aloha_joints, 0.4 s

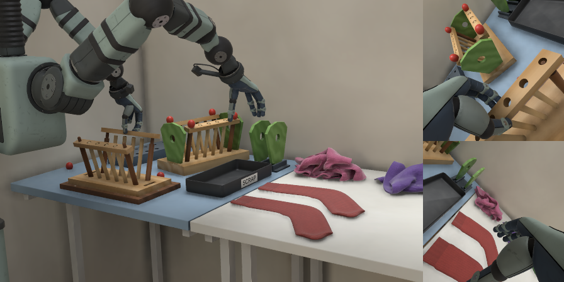R joints 164 49 12 111 39 -7 -42, 503 -358 252, -1 0 -100, 100 0 -1, 81, tips 13 -10 103, 18 89 104, 3 90 105, -11 90 102. L joints 147 -4 28 117 23 -11 24, 455 80 168, -26 -4 -97, -95 -15 26, 24, tips 13 -18 105, 20 -55 106, 5 -55 105, -8 -36 47. Torso joints 724. Base. Camera -658 -1449 531, 67 71 -21, 72 -70 -4
[2.572, -0.074, 0.481, 2.039, 0.410, -0.198, 0.415, 0.29, 0.013, -0.018, 0.105, 0.020, -0.055, 0.106, 0.005, -0.055, 0.105, -0.008, -0.036, 0.047, 2.859, 0.863, 0.214, 1.938, 0.673, -0.121, -0.729, 1.00, 0.013, -0.010, 0.103, 0.018, 0.089, 0.104, 0.003, 0.090, 0.105, -0.011, 0.090, 0.102, 0.724, 0.000, 0.000, 0.000]

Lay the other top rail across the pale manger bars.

[2.560, -0.079, 0.481, 2.047, 0.410, -0.178, 0.423, 0.11, 0.014, -0.030, 0.102, 0.020, -0.049, 0.104, 0.005, -0.051, 0.104, -0.008, -0.036, 0.047, 2.859, 0.863, 0.214, 1.938, 0.673, -0.121, -0.729, 1.00, 0.013, -0.010, 0.103, 0.018, 0.089, 0.104, 0.003, 0.090, 0.105, -0.011, 0.090, 0.102, 0.724, 0.000, 0.000, 0.000]
